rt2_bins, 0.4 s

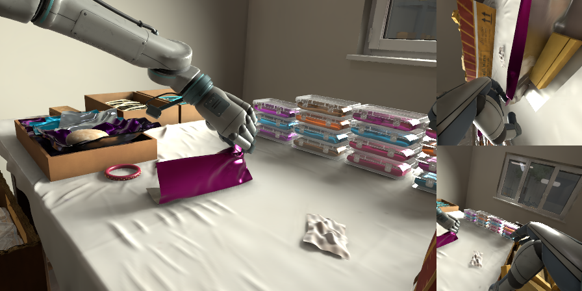R 502 -286 989, 32 38 -87, 95 -10 31, 93, tips 15 -10 122, 21 103 119, 4 105 123, -13 105 119, -28 101 98. L 771 68 786, 68 -3 -74, 19 97 13, 9, tips 18 -28 104, 18 -68 105, 6 -37 87, -8 -31 78, -18 -32 70. Camera 236 -291 1001, 75 58 -31, 63 -78 4

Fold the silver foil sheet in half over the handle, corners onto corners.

0 128 128 128 128 128 128 0 128 128 128 128 128 128 128 128 128 128 128 128 128 128 128 121 128 166 128 128 128 232 128 128 128 128 128 128 128 128 128 128 128 128 128 128 128
